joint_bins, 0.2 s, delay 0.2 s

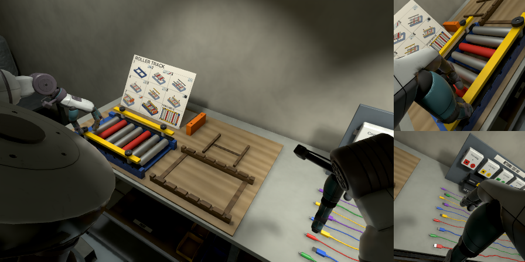R joints 105 59 -45 126 -111 102 -126, 634 -258 320, 0 0 -100, 100 0 0, 119, tips 21 -14 152, 30 130 154, 6 130 155. L joints 101 117 -80 113 111 -46 -27, 442 664 127, 0 0 -100, -96 26 0, 36, tips 28 -30 154, 30 -85 154, 6 -86 155. Torso joints 413. Base. Camera 128 -287 795, 59 55 -59, 72 -70 6

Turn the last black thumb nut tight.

128 129 128 128 128 128 128 255 128 128 128 128 128 128 128 128 128 125 121 133 126 123 128 135 60 126 127 127 128 128 128 128 128 128 128 128 128 128
